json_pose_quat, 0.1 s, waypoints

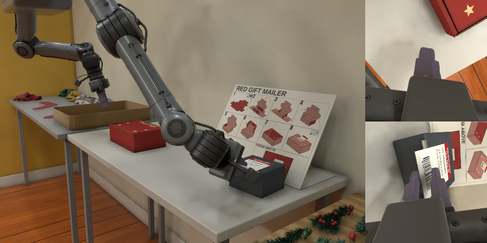R 344 -641 83, 81 33 -48, 49 5 87, 18. L 300 179 153, 21 -19 -96, -66 -75 0, 0. Base. Camera -269 -1239 392, 57 80 -21, 82 -58 0
{"right": {"position": [0.344, -0.641, 0.083], "rotation": [0.252, 0.529, 0.678, 0.444], "gripper": 0.018}, "left": {"position": [0.300, 0.179, 0.153], "rotation": [0.050, 0.927, -0.348, 0.133], "gripper": 0.000}, "base": [0.000, 0.000, 0.000]}

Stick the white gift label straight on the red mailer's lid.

{"right": {"position": [0.343, -0.641, 0.084], "rotation": [0.251, 0.531, 0.679, 0.440], "gripper": 0.000}, "left": {"rotation": [0.050, 0.928, -0.344, 0.132]}}
